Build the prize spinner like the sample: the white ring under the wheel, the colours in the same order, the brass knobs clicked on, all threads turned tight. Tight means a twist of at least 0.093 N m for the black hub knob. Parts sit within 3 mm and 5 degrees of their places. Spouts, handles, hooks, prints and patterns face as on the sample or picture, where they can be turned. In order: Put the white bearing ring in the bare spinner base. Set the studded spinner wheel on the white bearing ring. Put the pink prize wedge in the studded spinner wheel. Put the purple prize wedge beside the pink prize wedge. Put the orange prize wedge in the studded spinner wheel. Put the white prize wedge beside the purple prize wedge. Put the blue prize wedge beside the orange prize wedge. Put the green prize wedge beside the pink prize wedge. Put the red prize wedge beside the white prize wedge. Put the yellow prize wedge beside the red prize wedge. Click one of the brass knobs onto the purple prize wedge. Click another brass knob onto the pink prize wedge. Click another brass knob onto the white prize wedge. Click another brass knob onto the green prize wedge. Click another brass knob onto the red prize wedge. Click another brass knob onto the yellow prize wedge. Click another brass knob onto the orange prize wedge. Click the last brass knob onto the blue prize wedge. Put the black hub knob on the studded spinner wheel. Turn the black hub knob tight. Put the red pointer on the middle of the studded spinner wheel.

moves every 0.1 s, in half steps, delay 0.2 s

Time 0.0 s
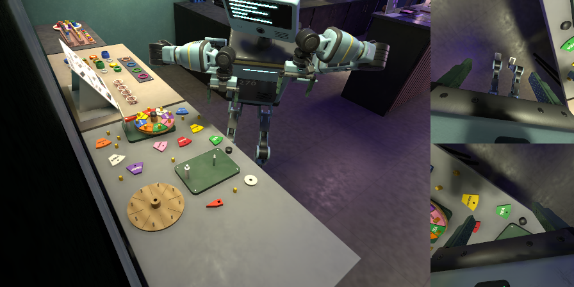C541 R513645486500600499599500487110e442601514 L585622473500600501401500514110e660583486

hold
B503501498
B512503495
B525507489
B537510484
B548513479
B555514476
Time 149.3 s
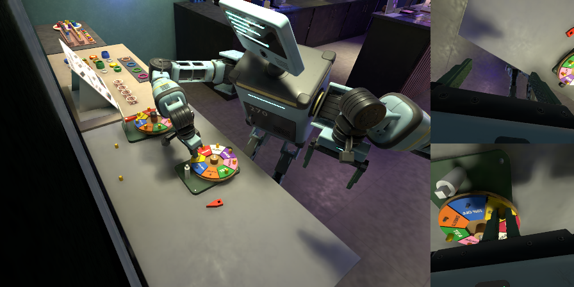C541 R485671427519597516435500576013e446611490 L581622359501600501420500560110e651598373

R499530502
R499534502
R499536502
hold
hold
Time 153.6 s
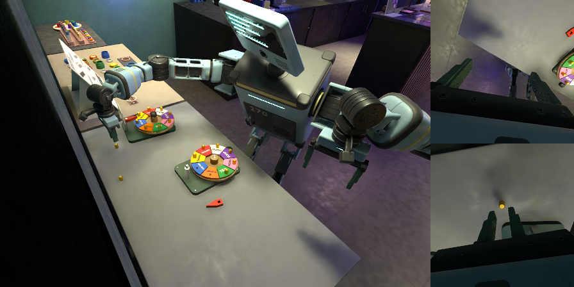C541 R396675450500600500434500576024e439617514 L581622359501600501420500560110e651598373

hold
hold
R501506498
R501514498
R500524500
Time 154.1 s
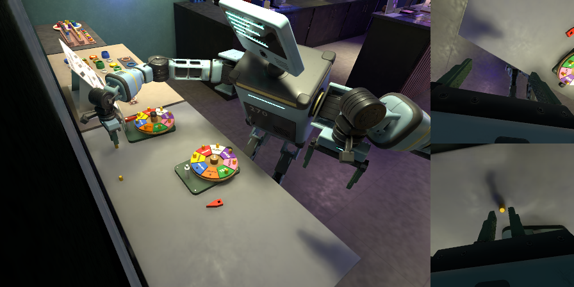C541 R396676450500600500434500576024e439618514 L581622359501600501420500560110e651598373

R500530500
R500526500
R500518500500500500482
R502510501
hold
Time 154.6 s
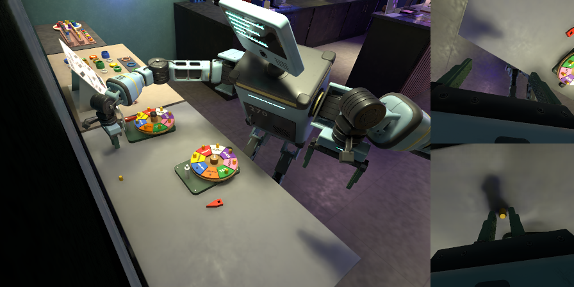C541 R396683450500600500434500576017e439621514 L581622359501600501420500560110e651598373

hold
R500490500
R500474500
R501444498e502468501
R508424496e503460503
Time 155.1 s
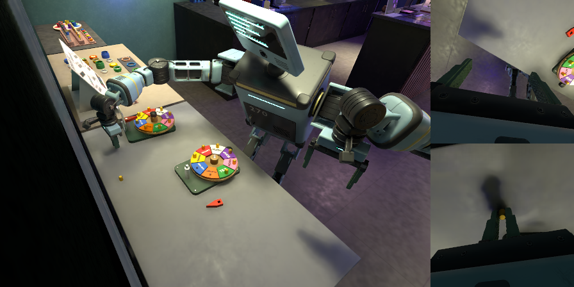C541 R396680450500600500434500576014e438620514 L581622359501600501420500560110e651598373

R536426484
R566446471
R587468462
R596484459
R601492459
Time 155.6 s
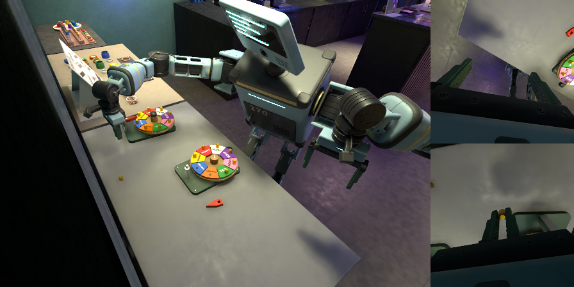C541 R408665444499600500435499576014e439612515 L581623359501600501420500560110e651597373

R601492459
R602492457e505488474
R602492455e507484469
R602492457
R599494458
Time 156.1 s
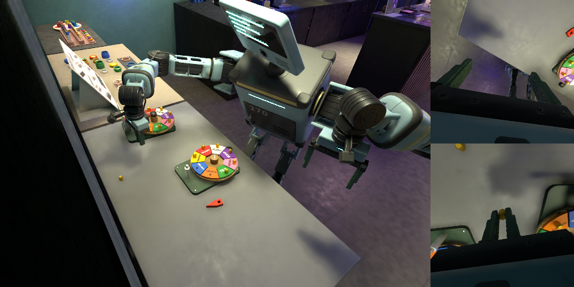C541 R435662432499600500435500576014e440609510 L581622359501600501420500560110e651598373

R599492458
R600494456
R600492456e522482442
R600492456
R599494458
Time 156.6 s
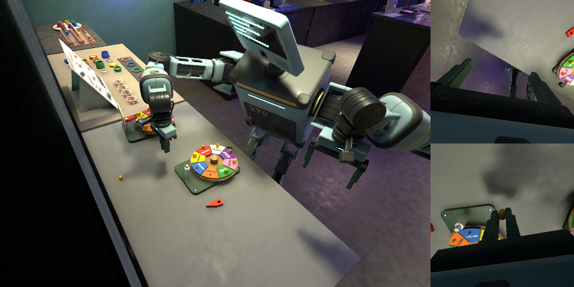C541 R463661420500600500435500576014e444606496 L581622359501600501420500560110e651598373

R602502457
R599512458
R597520457
R588526460
R575530466
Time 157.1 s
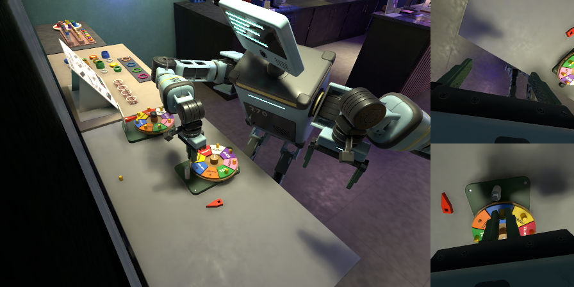C541 R490662409500600500434500576014e453605477 L581622359501600501420500560110e651598373

R553528477
R530518488
R513510494
hold
R500500500
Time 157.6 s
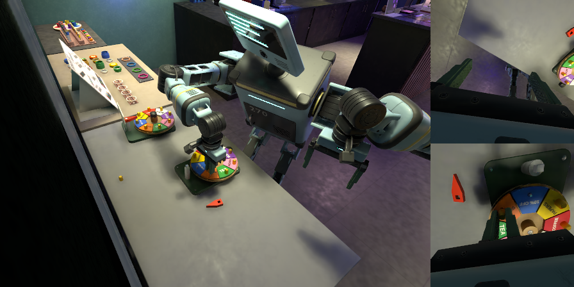C541 R502668403500600500434500576014e460608468 L581622359501600501420500560110e651598373

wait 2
R498504499
R498510499
R500514500e503498497
R500514500
R500514500
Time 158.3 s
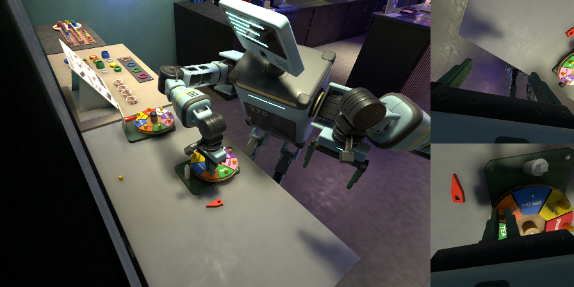C541 R502670403500600500435500576014e460609468 L581622359501600501420500560110e651598373

R500520500
R500520500
R500524500
R500530500
R500534500
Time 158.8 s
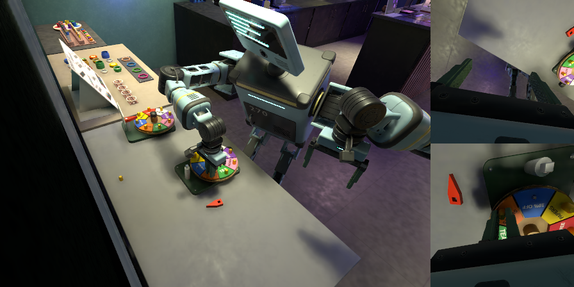C541 R502672403500600500434500576014e460609468 L582622360501600501420500560110e651598373

R500536500
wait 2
R498524499
R498512499
R498500499
R500490500
R500488500
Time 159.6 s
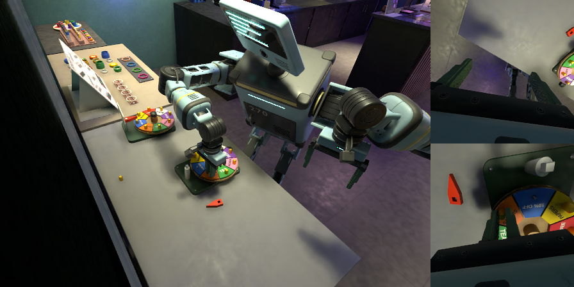C541 R502672403500600500434500575014e460610468 L582622360501600501420500560110e651598373

hold
hold
hold
R500500500
R500502500502500501510
R500502500
